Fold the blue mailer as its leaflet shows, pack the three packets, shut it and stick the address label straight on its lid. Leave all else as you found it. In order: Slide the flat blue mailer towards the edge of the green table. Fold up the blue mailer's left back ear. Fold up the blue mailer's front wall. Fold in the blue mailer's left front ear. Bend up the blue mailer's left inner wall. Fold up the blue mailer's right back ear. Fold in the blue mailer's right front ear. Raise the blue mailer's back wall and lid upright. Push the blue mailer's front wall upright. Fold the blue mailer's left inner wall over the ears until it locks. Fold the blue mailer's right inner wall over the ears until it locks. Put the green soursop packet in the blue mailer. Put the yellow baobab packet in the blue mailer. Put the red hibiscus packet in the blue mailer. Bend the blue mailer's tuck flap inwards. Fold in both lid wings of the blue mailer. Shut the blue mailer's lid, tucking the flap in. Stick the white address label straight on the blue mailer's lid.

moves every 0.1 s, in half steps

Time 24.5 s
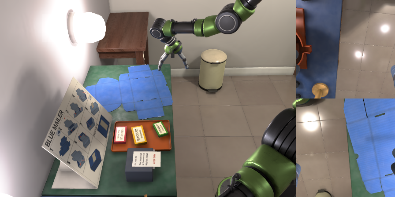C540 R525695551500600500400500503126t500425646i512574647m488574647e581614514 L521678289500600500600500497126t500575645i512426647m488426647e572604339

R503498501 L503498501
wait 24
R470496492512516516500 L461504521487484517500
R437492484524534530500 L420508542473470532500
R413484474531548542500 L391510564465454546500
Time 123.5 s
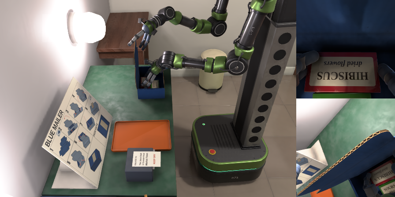C540 R476673574437574477538555574126t500425645i512574646m488574646e594674626 L485728567438579499507506600090t500554645i512454647m488440647e601674524

hold
R503506501 Lt500498500m500504500
R504514502 Lt500501500m500500501
R504522502 Lt500501500i500498500m500498500
R504524502 L501498502t500503500i500497500m500497500
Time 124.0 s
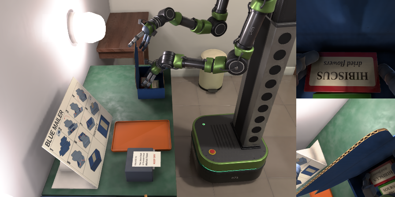C540 R476675575437574477538555574126t500425645i512574646m488574646e595674627 L485728567438579499507506600092t500555645i512454647m488438647e601674524

R503530501 Lt500504500i500495500m500497500
R501536502501498502500 Lt500508500i500488500m500493500
R501532502501494502500 L503500498501500497500t500514500i500482500m500492500
R501522502500492504500 L503502498501498495500t500516500i500478500m500492500
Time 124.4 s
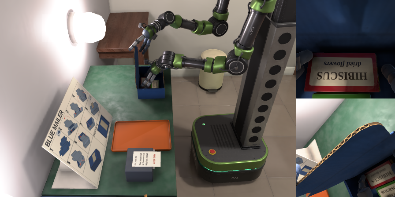C540 R476681575437574477536555575126t500425645i512574646m488574646e597674627 L485728568438579499507506600111t500564646i512442647m488431646e600674524

R504512502500488504500 L505514497502498492500t500511500
R507506505500484504500 L505528497502498492500
R513504506500472507500 L506544499i500498500
R519504509500462512500 L506548499501498497500
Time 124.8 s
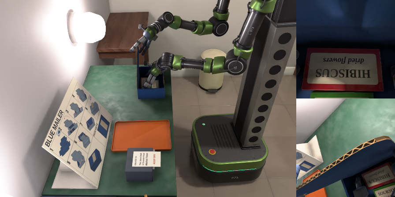C540 R477682575437572471528556578126t500424645i512574646m488574646e598674628 L486732567442581500506505600126t500575646i512426647m488426646e599674525

R525508511503450512500t500501501 L506538499
R530512512507444512500 L506524499
R526520513512444509500
R520528511517448506500
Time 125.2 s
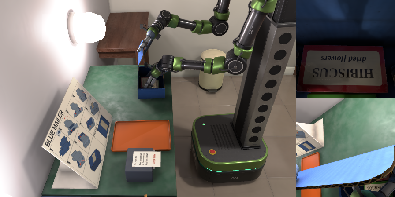C540 R482684576443570456502555584126t500423645i512573647m488574646e597674629 L486734567441581500505504600126t500576645i512426647m488425646e598673525

R512538509520458502500t500503502i500501500 Lm500502501
R507544508523468500500t500504502
R501544506525482499500i500504499
R499542505525490499500t500506502 Lm500503502
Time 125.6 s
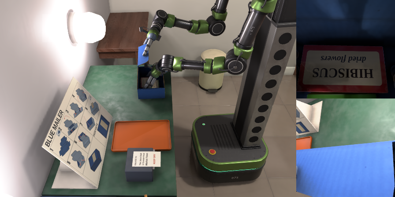C540 R485689578451574454486545588126t500421644i512570648m488574646e593674629 L486734567441581500506504600126t500575645i512426647m488425646e598673525

R496530505522496498500t500508503i500507498
R495514503513500499500
R497476499491510501500t500510504 Lm500504501
R497438499472522503500t500510504 L505514497m500504501
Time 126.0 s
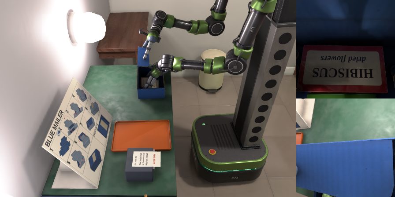C540 R485691578452577459486540591126t500422644i512576646m488574646e592674628 L486734567441581500505504600126t500575645i512426647m488425646e599674525

R496414514466532501500t500510504i500499500 L503472498
R494410538473534502500i500498500 L506420499m500504502
R496432581486526499500t500499500 L528370500t500499501
R501458613t500495498i500499500 L553352499m500499500
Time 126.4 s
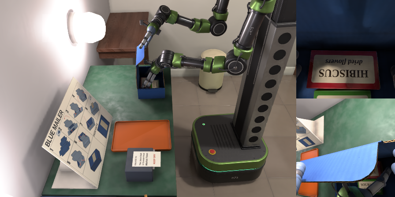C540 R483678583444570456501554584126t500431648i512574646m488574646e597674630 L487725567442582500506504600126t500575646i512426647m488428648e600674524

R505482599498506501500t500494498 L557392499m500498499
Rt500496498 Lt500500499
L513480499t500500499
L502496499
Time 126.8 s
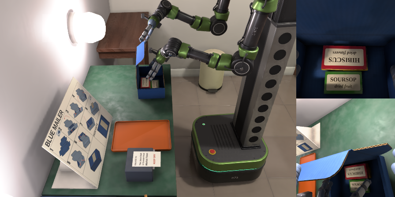C540 R484676596442569456503555584126t500425646i512574646m488574646e598674631 L494711567442582499505504600126t500575646i512426647m488426647e606675523

hold
hold
R500498528510486513500t500509500i500491500m500491500 L502486452504516507500t500491500i500508500m500508500
R496500553520470526500t500512500i500488500m500488500 L501472407508530514500t500487500i500512500m500512500
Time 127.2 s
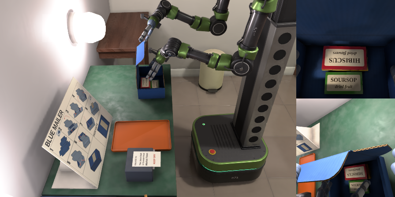C540 R483676596442569457501554584126t500427646i512571647m488571647e598674631 L493711566442581501507504600126t500573645i512428647m488429647e607675522

R492502574527458535500t500512500i500489500m500489500 L497460369509542520500t500488500i500511499m500511499
R490508573531454537500t500511500i500489500m500489500 L497456360510546522500t500489500i500510499m500510499
R485518562531454537500t500511500i500489500m500489500 L496456359511546523500t500488500i500511500m500511500
R483530550531454537500t500511500i500489500m500489500 L491456359511548523500t500488500i500512500m500512500
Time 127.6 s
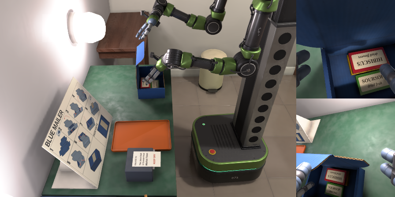C540 R481677608439564453470536588096t500443646i512556647m488556647e591673634 L493704545436574521531500595096t500556646i512444646m488444646e609675520

R479546531531452537500t500511500i500489500m500489500 L470454369511548523500t500488500i500512500m500512500
R476558514531452537500t500511500i500489500m500489500 L443452387511550523500t500488500i500512500m500512500
R477568488529454538500t500511500i500489500m500488500 L416454429510550522500t500488500i500512500m500512500
R478568467526456533500t500511500i500488500m500488500 L407458471509546520500t500488500i500512500m500512500
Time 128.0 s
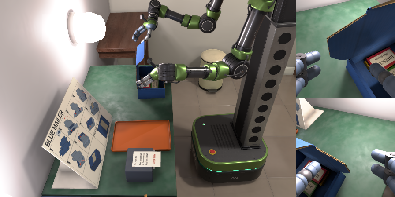C540 R477686611439559447442512580069t500456646i512543647m488543647e583672636 L485697526436563544556500583066t500542646i512458647m488458647e593672513

R485552451519468524500t500512500i500488500m500488500 L430470515505534513500t500488500i500512500m500512500
R496530449510480513500t500511500i500488500m500489500 L463482540504520507500t500498500i500502500m500502500
R502512464t500507499i500495499m500495499 L491492540501508502500t500490498i500508499m500508499
R505502481t500503500i500497500m500497500 Lt500496500i500505500m500505500
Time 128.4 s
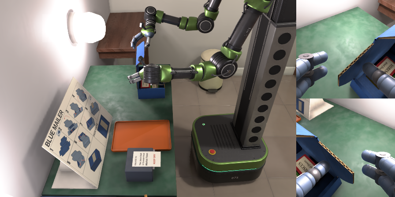C540 R475693604441558443430499571044t500469646i512530647m488530647e581671634 L476693530440557556569501573048t500532645i512467646m488467646e580668510

Rt500506498i500495499m500495499 Lt500491498i500507499m500507499
Rt500513497i500490498m500490498 Lt500501500i500502500m500502500
Rt500503500i500498500m500498500
Rt500496502i500502501m500502501 Lt500503501
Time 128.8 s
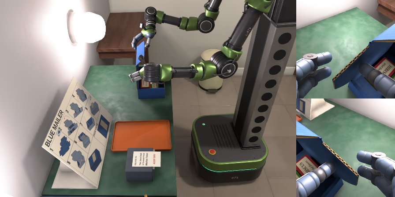C540 R475693603441558443430499571028t500478644i512524645m488524645e581671634 L476693531440558556569501573039t500528645i512472646m488472646e580668511

Rt500493502
hold
R504496502
Rm500501500
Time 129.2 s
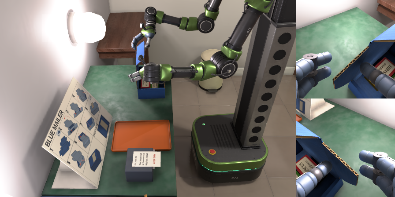C540 R475693603441558443430499571039t500472646i512527647m488527647e581671634 L476693531440558556569501573040t500529645i512472646m488472646e580668511

hold
hold
R504502500t500505500i500496500m500496500 L503502501500498500500t500496500i500503500m500503500
R506504499500502500500i500495500m500495500 L504504500500496500500t500495500i500504500m500504500
R509504499502504499500t500505500i500495500m500495500 L509504499499494498500i500504500m500504500
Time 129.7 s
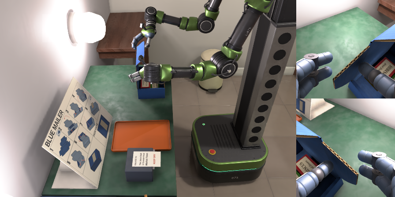C540 R476693603441558443430499571033t500475646i512525647m488525647e581671634 L476693531440558555568501573035t500526645i512474646m488474646e581669511

R512500500503506498500t500505500i500495500m500495500 L512502500496494498500t500495500i500504500m500504500
R515498498504510495500t500505500i500495500m500495500 L517500502496492498500t500496500i500504500m500504500
R520498498504512495500t500505500i500495500m500495500 L519498505497490495500t500496500i500504500m500504500
R522498494504512495500t500505500i500495500m500499500 L523496507497488495500t500496500i500504500m500504500
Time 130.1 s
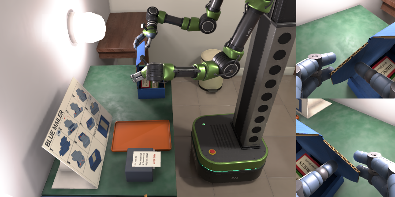C540 R478693603440560447433499575022t500480646i512519647m488520647e584672633 L478694531438560551565501576025t500521645i512479646m488479646e584670512

R524498493504512495500t500505500i500495500 L524496509497488495500t500496500i500504500m500504500
R525498488503516494500t500505500i500495500 L526498513497484495500t500496500i500504500m500504500
R525498483503522494500t500505500i500495500 L526500517497478495500t500496500i500504500m500499500
R527500475501534495500t500500499i500495500 L526500524499466494500t500498500i500504500
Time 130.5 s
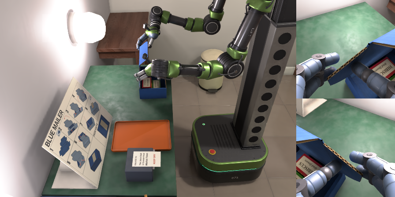C540 R481693601438563454440499580014t500486646i512513647m488522647e590673632 L482694533436563544558501582017t500516645i512483646m488480647e590672514

R527500470501546497500t500499500i500495500 L525500531500454496500t500502500i500504500
R524500463499560498500t500498500i500494500 L523498540501440497500i500504500
R521498457500568500500i500494500 L519498544500432500500i500504500m500501499
R514498452500572500500t500501500i500498499m500494499 L512496551500428500500i500504500
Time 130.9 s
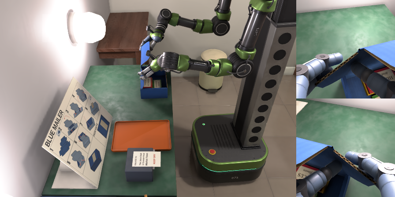C540 R484694596428565475467500594013t500486645i512507647m488525648e603675630 L485694538427565523530500595019t500517645i512488646m488475647e604674519

R507496452499570503500t500509496i500494496m500489496 L505498548501428502500i500504501m500502500
R507500457499564510500t500516493i500488494m500484495 L506500543502436511500i500504501m500501500
R515504463498552520500t500515492i500484492m500483494 L515506538502448520500t500495498i500507497m500507498
R537516472499534533500t500510495i500482492m500484495 L533518529500466532500t500489496i500516493m500514496
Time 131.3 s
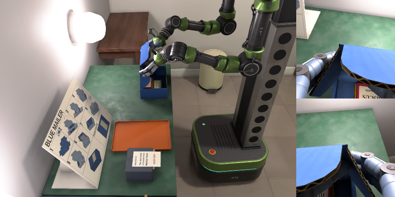C540 R485694591422562504505499600000t500500639i512512648m488519646e611675632 L486694543422562494493501600022t500515644i512480650m488472647e615675520

R552526479500516544500i500481492 L552528521498484543500t500485493i500524489m500519494
R556532488503502545500t500502499i500478490 L556536509496496544500
R551536496504494542500t500503499i500478491 L552538502497506541500t500494497
R542538501502490536500 L540538497496508537500t500499500m500506498
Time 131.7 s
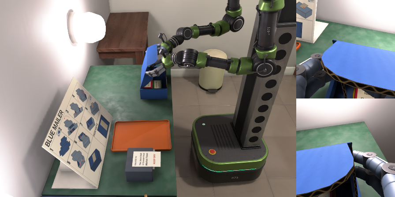C540 R493697590410541510511500599000t500500639i512515648m488516645e623673638 L493697545410541487486499599002t500502638i512479649m488485644e630673517

R537540504503490533500i500478491 L536538495496510533500
R530540508502490527500 L528538493496510528500i500523491m500504499
R522538510503490521500i500479491 L523534491495510524500t500496499i500524492m500505499
R516534511502490520500t500504498i500481492 L517528493496512521500i500522492m500505499
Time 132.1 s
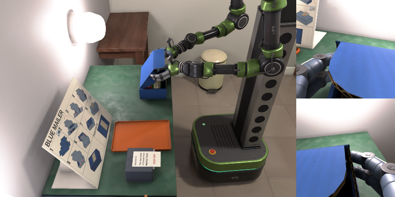C540 R499701591403525506506501600000t500499640i512512648m488515645e630671642 L499702543404525491491499600000t500502639i512484648m488487643e637672516

R516534511502488520500 L517526493497512523500t500495498i500519493m500505499
R515534514500488523500t500506497i500483493m500492497 L516528491498512524500t500494497i500517494m500507498
R515530517500490523500 L515526489498510524500t500493497
R508522514t500509495i500483493 Li500514495m500508497
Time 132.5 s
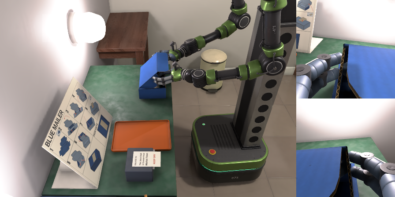C540 R501706592401513499499500600000t500496641i512511647m488512644e632671641 L501707542401513497497500600000t500503640i512489647m488487644e638671518

R503514512501498509500 L503508494501504509500t500491496i500513496
Rt500513494i500487495m500497499 Lt500489494i500511496m500505498
Rt500512494
Ri500488495
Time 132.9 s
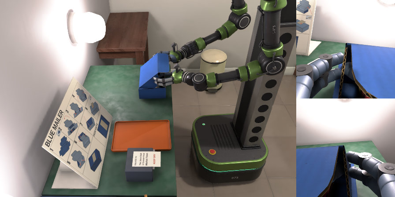C540 R502706593400508498498500600000t500494642i512509647m488511644e632671640 L502707542400509499499499600000t500504641i512490648m488489644e638671518

Rt500511495i500490496m500499500 Li500510496
Rt500504498i500496499 Lt500488493
Rt500499500i500501500m500501500
Rt500498500i500502500m500502500
R498504504t500498500i500504500m500504500 Li500510496
Rt500498499i500505500m500505500 L500502496
